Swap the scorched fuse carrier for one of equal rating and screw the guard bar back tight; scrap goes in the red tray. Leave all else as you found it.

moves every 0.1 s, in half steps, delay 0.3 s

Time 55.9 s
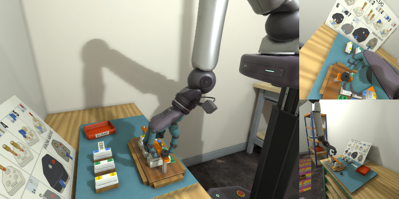C519 R507578355500600500401500483037t514520625i524572626m507572626r490540566l479539560e543440374

Rr500500501l500500501
hold
R500498503500508500500t500504500i500496500m500496500
Rt500507500i500493500m500493500
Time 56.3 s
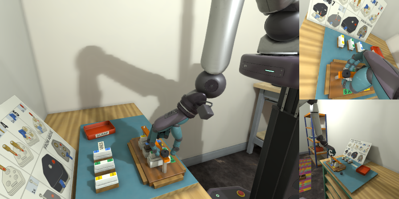C519 R509579355500600500402500521032t515523625i524570626m507570626r490541566l479539560e552441357

Rt500506499i500497499m500497499r500500499l500500499
Rt500505500i500494500m500494500r499500500
Rt500504500i500499500m500494500
Rt500499500i500501500m500495500
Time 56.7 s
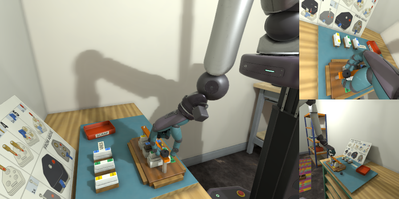C519 R509579356500600500404500527026t515526625i524567626m507567626r490540566l479539560e553441356

Rt500504499i500498499m499499499
Rt501509498i499495499m499498498r501500498l501500498
R503500500500498500500t500507498i500496499m500499498r501500497
R503500503500476500500t500507498m500497498l501500497e474498542
